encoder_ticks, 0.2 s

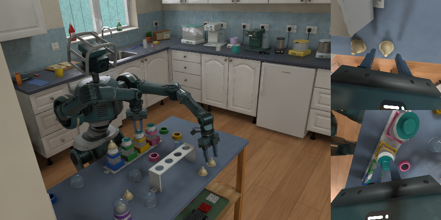R joints 122 4 -104 114 -64 68 -31, 280 49 136, 0 0 -100, 74 67 0, 22. L joints 94 13 -113 41 106 -67 18, 674 171 43, 20 -3 -98, 14 99 0, 56. Torso joints 373. Base. Camera 1285 -835 867, -61 67 -42, 76 65 -6
3434,2092,866,3348,1319,2826,1700,22,3114,2201,765,2512,3251,1280,2251,56,373,0,0,2048

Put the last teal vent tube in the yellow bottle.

3432,2090,863,3349,1314,2822,1702,38,3092,2199,768,2505,3242,1297,2250,56,373,0,0,2048
